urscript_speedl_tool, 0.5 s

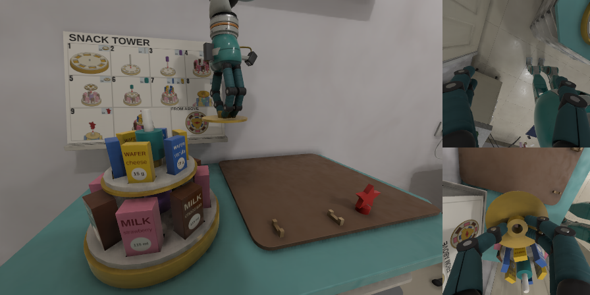R 8 25 365, 1 100 0, 48 -1 -88, 25, tips 0 -21 145, 12 21 146, -12 20 146. L -384 -58 -111, 0 100 0, 82 0 57, 126, tips 0 75 145, 12 -74 147, -12 -74 147. Base. Head -35 18. Camera 264, 0 31 95, 100 0 0

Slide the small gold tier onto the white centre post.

speedl(in_tool([-0.212, 0.017, -0.077, 0.00, 0.00, 0.00]), a=5) # right
rq_move(235) # right
set_thumb([0.000, 0.000, 0.000]) # right
set_index([0.000, 0.000, 0.000]) # right
set_middle([0.000, 0.000, 0.000]) # right
speedl(in_tool([0.000, 0.000, 0.000, 0.00, 0.00, 0.00]), a=5) # left
rq_move(0) # left
set_thumb([0.000, 0.000, 0.000]) # left
set_index([0.000, 0.000, 0.000]) # left
set_middle([0.000, 0.000, 0.000]) # left
set_base([0.000, 0.000, 0.000])
set_head([0.00, 0.00])
